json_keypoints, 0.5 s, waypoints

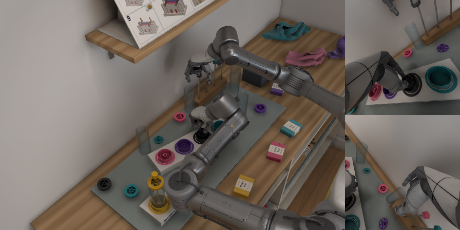R 760 -178 215, 0 -1 -100, 93 35 0, 43, tips 12 10 134, 17 91 135, 7 47 80, -11 43 71. L 655 -61 89, 0 0 -100, -100 -1 0, 3, tips 16 -36 134, 18 -62 135, 7 -49 68, -11 -47 60. Base. Camera 92 701 1084, 50 -52 -69, -76 -64 -6
{"right": {"points": [760.0, -177.5, 334.6, 730.6, -189.3, 214.7, 789.2, -167.1, 214.6], "thumb": [12.0, 10.2, 134.1], "index": [16.5, 91.2, 135.4], "middle": [6.8, 46.8, 80.0], "ring": [-10.7, 43.4, 71.1]}, "left": {"points": [654.5, -61.3, 208.5, 643.3, -61.5, 88.5, 666.2, -61.3, 88.5], "thumb": [16.3, -36.4, 133.8], "index": [17.6, -62.3, 135.4], "middle": [7.2, -48.9, 67.8], "ring": [-10.9, -46.9, 60.4]}, "base": [0.0, 0.0, 0.000]}

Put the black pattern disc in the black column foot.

{"right": {"points": [760.0, -177.4, 334.6, 730.7, -189.3, 214.7, 789.2, -167.1, 214.6], "thumb": [11.7, 9.9, 134.1], "index": [16.5, 91.4, 135.4], "middle": [6.8, 46.6, 80.0], "ring": [-10.7, 43.4, 71.2]}, "left": {"points": [654.0, -60.3, 193.6, 643.9, -60.4, 73.6, 664.5, -60.3, 73.7], "thumb": [17.1, -48.9, 129.9], "index": [19.1, -50.9, 131.1], "middle": [7.1, -48.4, 68.1]}, "base": [0.0, -0.1, 0.000]}
